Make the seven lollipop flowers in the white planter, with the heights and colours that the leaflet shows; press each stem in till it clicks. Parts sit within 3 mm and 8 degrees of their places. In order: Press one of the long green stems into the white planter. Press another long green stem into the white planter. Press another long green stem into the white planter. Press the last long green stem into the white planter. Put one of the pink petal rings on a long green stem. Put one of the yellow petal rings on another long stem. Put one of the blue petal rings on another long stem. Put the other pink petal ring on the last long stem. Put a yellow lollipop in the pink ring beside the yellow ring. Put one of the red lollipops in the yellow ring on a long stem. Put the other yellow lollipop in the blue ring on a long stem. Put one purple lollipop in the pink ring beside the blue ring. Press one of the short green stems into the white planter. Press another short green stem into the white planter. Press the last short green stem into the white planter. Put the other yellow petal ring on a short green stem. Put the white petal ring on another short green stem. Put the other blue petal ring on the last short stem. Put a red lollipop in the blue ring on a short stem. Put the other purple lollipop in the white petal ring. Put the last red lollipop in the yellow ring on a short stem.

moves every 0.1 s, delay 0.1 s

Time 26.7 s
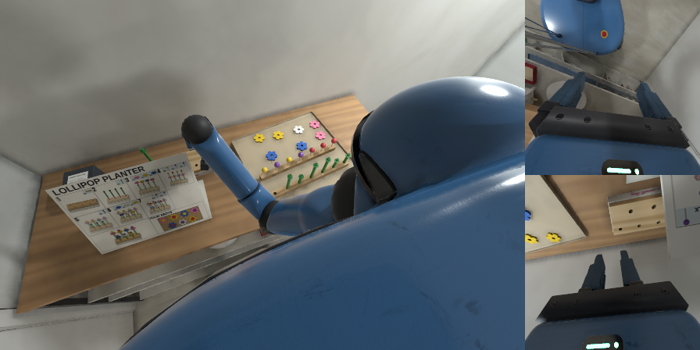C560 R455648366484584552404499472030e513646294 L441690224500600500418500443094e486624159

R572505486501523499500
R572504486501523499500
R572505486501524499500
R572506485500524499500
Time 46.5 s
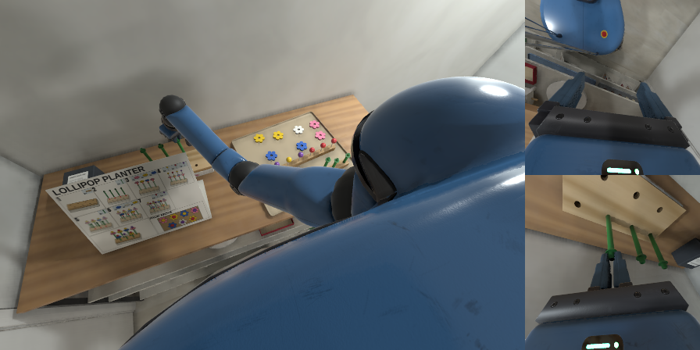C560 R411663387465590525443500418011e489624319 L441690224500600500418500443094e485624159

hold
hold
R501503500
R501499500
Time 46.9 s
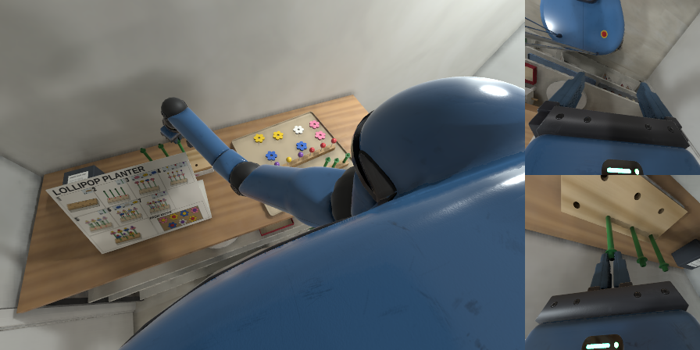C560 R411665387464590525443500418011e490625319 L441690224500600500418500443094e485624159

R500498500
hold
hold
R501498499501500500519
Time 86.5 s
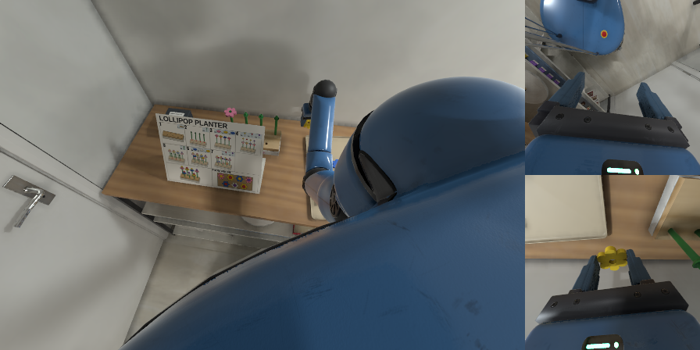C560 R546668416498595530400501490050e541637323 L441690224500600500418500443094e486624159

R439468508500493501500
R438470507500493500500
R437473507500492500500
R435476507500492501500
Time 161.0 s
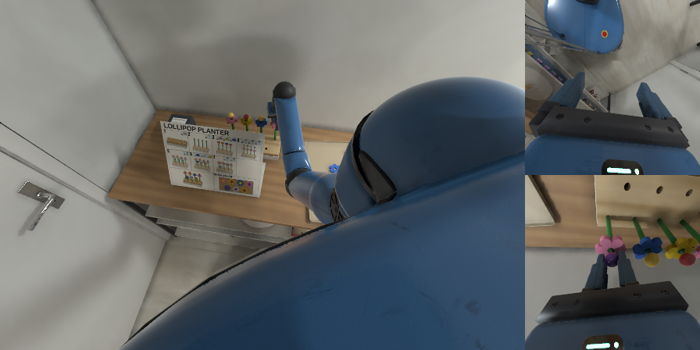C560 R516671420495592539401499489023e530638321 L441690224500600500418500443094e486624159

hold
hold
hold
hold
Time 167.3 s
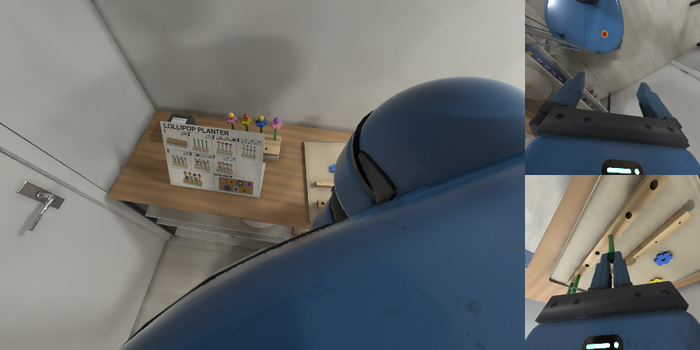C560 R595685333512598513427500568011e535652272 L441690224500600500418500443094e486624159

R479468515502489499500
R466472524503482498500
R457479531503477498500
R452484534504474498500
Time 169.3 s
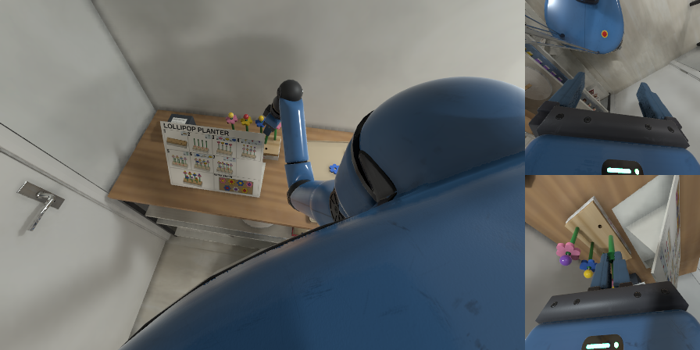C560 R503661394472595515452500412011e531643313 L441690224500600500418500443094e486624159

R461504518499473497500
R461505517499474496500
R462507516500475495500
R463509516501475495500
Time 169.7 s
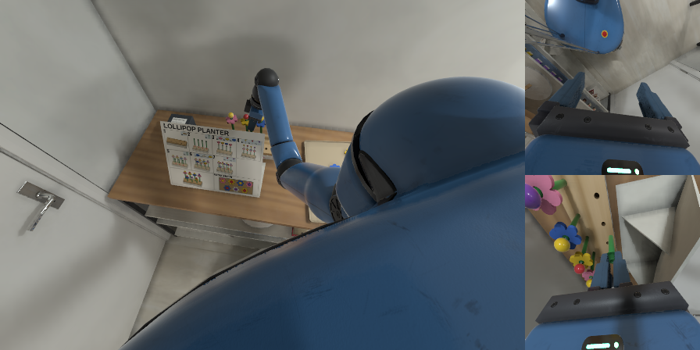C560 R484664403475597501495500400011e521631330 L441690224500600500418500443094e486624158

R466513514501477495500
R472518512501481495500
R479521509501486496500
R488521505501492498500
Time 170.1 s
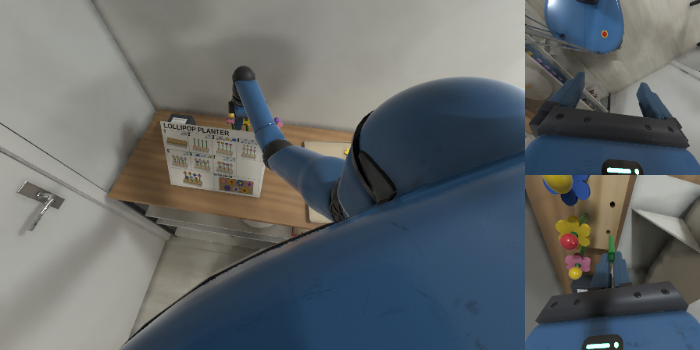C560 R472671408483598495525499403011e512621338 L441690224500600500418500443094e486624158

R495517502501496500500
R499512501
R501508500
R501505500
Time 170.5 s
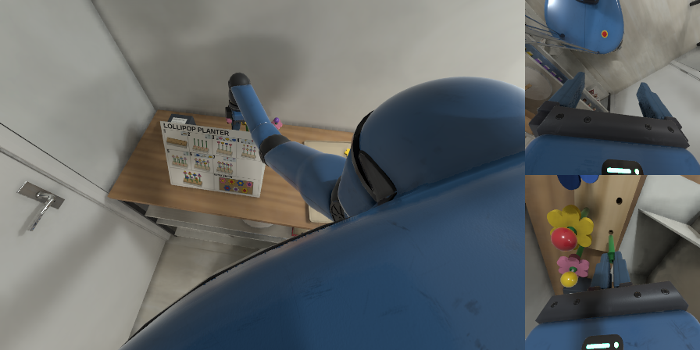C560 R470677409483598495529500404011e510620338 L441690224500600500418500443094e486624159

R500504500
hold
hold
hold
hold
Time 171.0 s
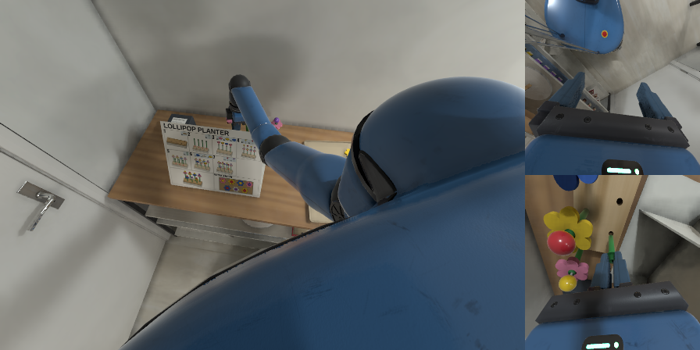C560 R470678409483598495528500404011e511620338 L441690224500600500418500443094e486624159

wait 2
R501505500
R501510499
R501510499
R500508500
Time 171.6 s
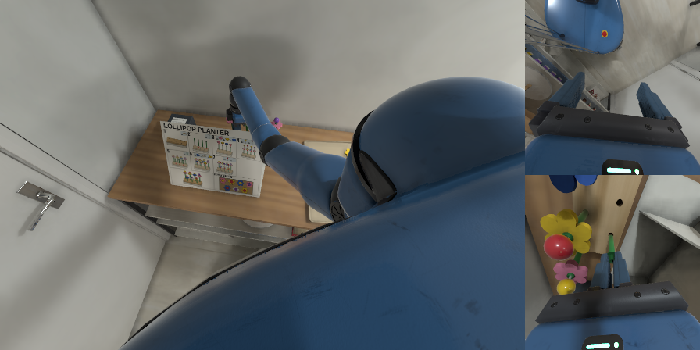C560 R470681409483598495528500404011e511620338 L441690224500600500418500443094e486624159

R500508500
R500509500
R500509501
R500510500
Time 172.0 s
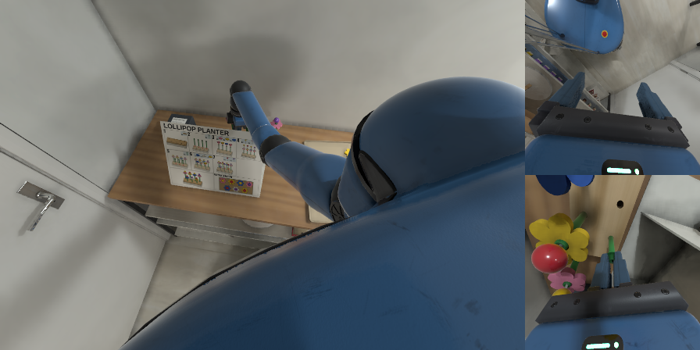C560 R470684409483598495528500404011e511619339 L441690224500600500418500443094e486624159

R500512500
R500513500
hold
hold
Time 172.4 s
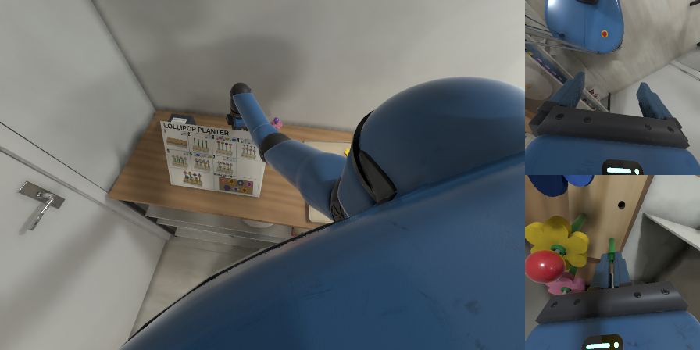C560 R470687410483598495528501404011e510619340 L441690225500600500418500443094e485624159

R501502499
R501498499500500499500
R500497500
R500497500
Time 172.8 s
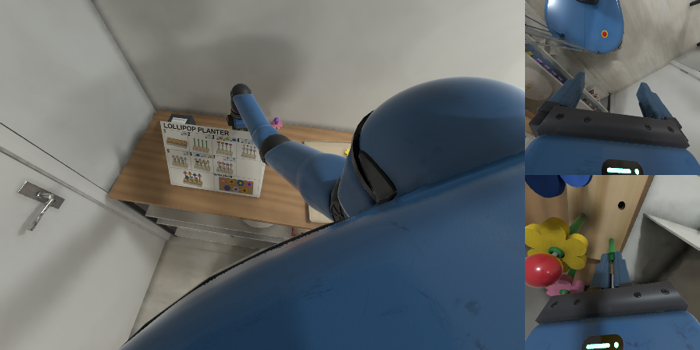C560 R470687409483598495528500404011e511619338 L441690224500600500418500443094e486624158

hold
hold
R500497500500500500519
hold
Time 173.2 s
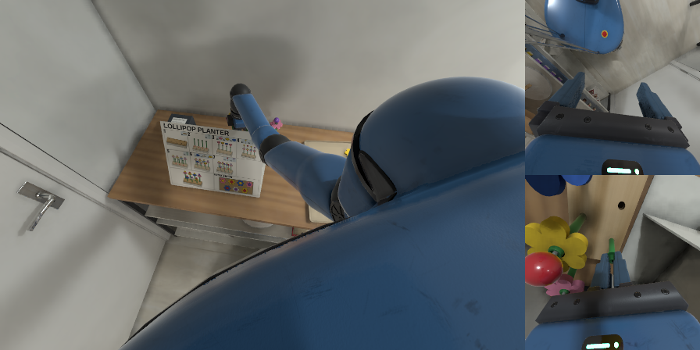C560 R470687409483599495528500404011e510619338 L441690224500600500418500443094e486624158

hold
hold
R501498499
hold
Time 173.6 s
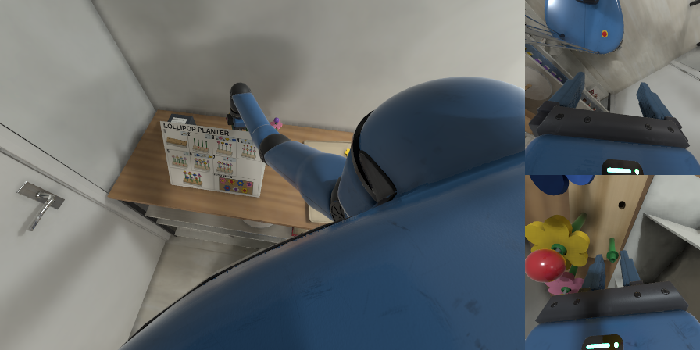C560 R470686409483598495528500404030e510619339 L441690224500600500418500443094e486624159

R500498500
R500492500
R504484498500502501500
R510478495500505501500
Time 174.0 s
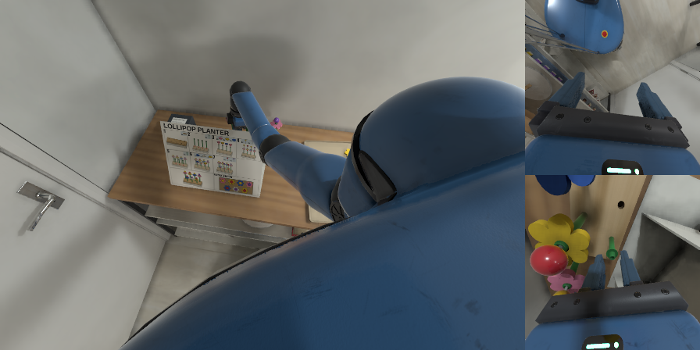C560 R471682409483598496527500404030e511621337 L441690224500600500418500443094e486624158

R520474491499510502500
R532470487499516504500
R543471484499521505500
R548476483499524505500
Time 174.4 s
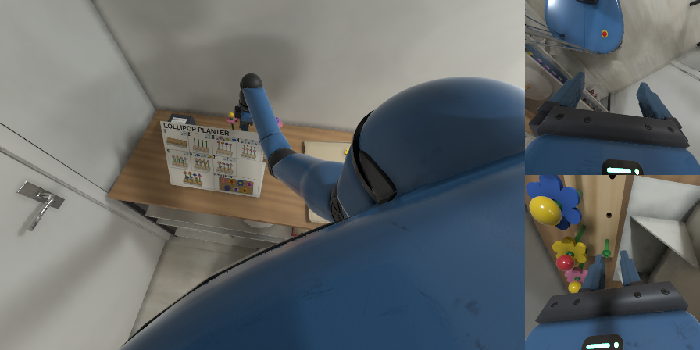C560 R484670404477597500505501400030e520631330 L441690224500600500418500443094e486624159

R549483483499525505500
R549491484500525504500
R550499481500525503500
R550505476500525503500
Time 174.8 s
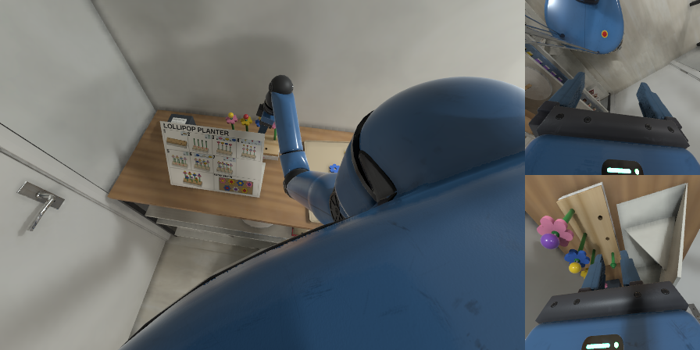C560 R505665396473596510468501405030e531641317 L441690224500600500418500443094e486624159

R550509469500525502500
R549511461500524500500
R548514456499523499500
R546516454498522498500
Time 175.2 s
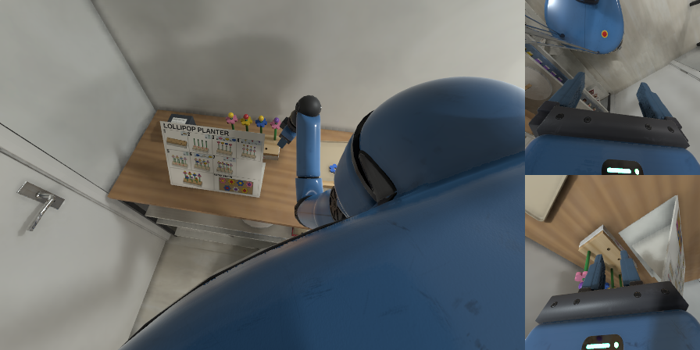C560 R524669383476595519439500421030e537647302 L441690224500600500418500443094e485624158

R545519455497521498500
R545521458497520498500
R541523465497518498500
R534524472497515498500
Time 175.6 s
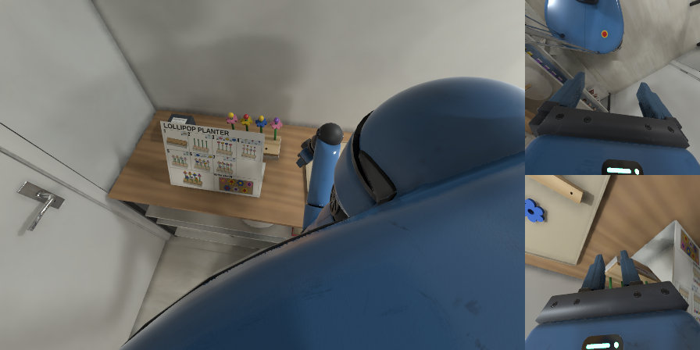C560 R546678362485596522416499446030e538652277 L441690224500600500418500443094e486624159

R525523481498511498500
R515521489499506498500
R507516495499503499500
hold
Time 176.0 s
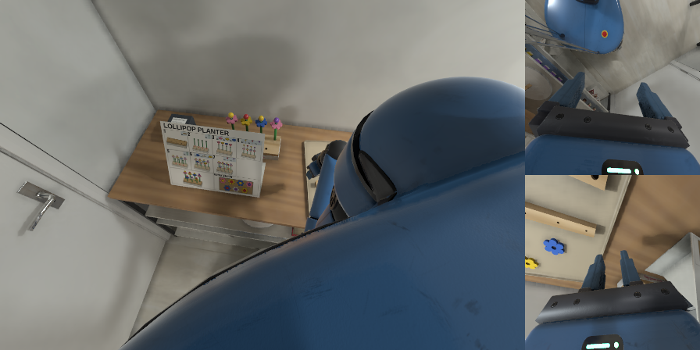C560 R553687356489597521411500455030e536652271 L441690224500600500418500443094e486624159

R501501499
hold
hold
hold
hold
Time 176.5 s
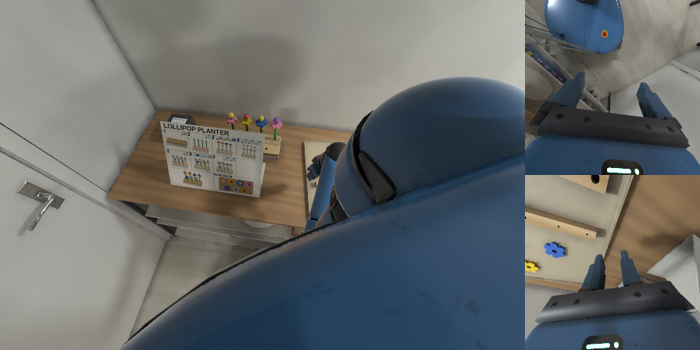C560 R553687356489597521410500456030e536652270 L441690224500600500418500443094e486624159

B496496500
B489489500
B482482500
B477476500
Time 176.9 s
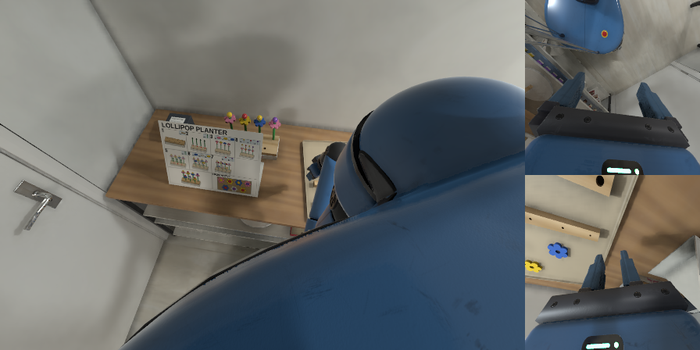C560 R554687356490597521410500456030e538652270 L442690224501600500418501443094e488624158

B473472500
B472471500
B473472500
L498500500 B476476500
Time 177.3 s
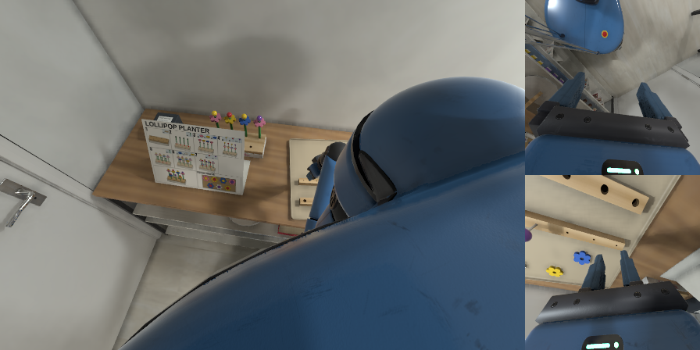C560 R553688356489597521410500456030e535652271 L440690224500600500418500443094e484624159

B481481500
B488488500
hold
hold
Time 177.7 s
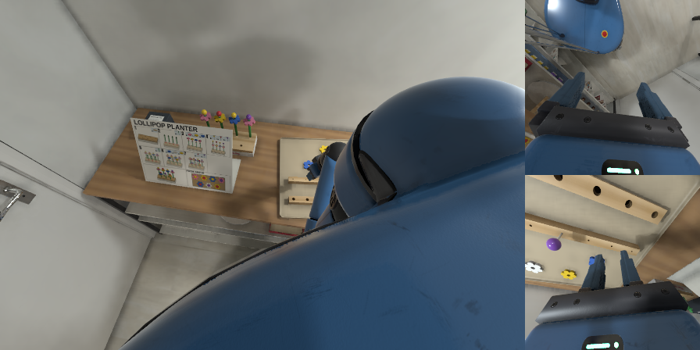C560 R552688356489597521410499456030e534652271 L440690224500600500418500443094e484624159

hold
hold
R501500500
hold
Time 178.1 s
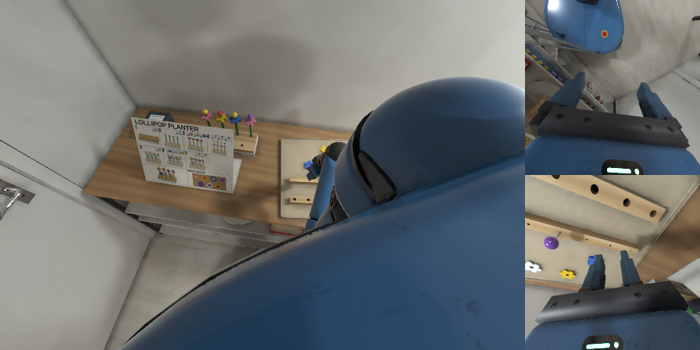C560 R554687356490597521410500456030e537652270 L441690224500600500418500443094e487624158

hold
hold
hold
hold
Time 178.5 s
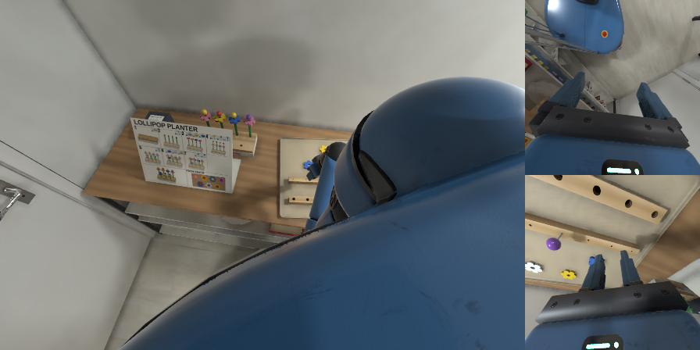C560 R553687356489597521410500456030e536652270 L441690224500600500418500443094e486624159

R502493499500501500500
R506487498500504500500
R513484496501509500500
R519484494501513500500
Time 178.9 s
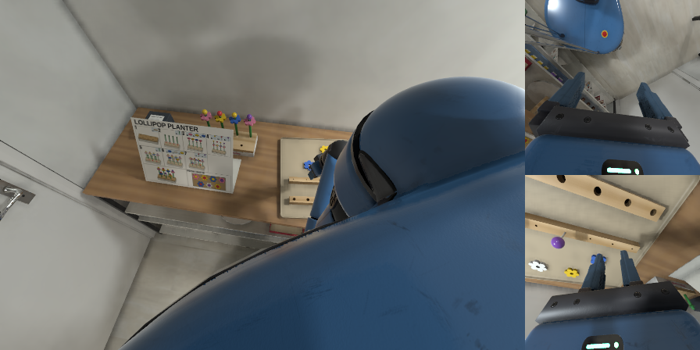C560 R556683355491597522408500462030e536652271 L441690224500600500418500443094e486624159

R526487492500518500500
R531491491500522500500
R533495490501524500500
R534498489501524500500
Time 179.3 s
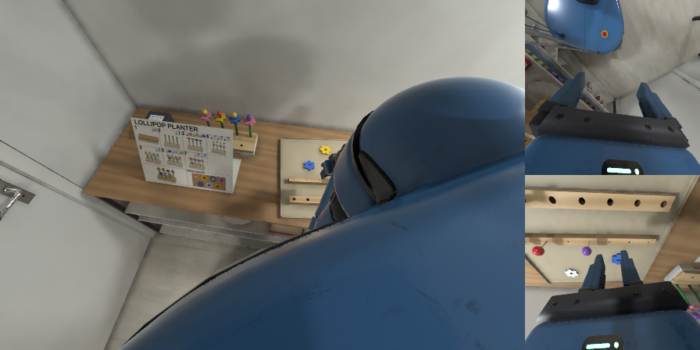C560 R569679351498597525400500492030e535652271 L441690224500600500418500443094e486624159

R535500488501524500500
R536501488501524499500
R535499488501524499500
R535497488501525499500
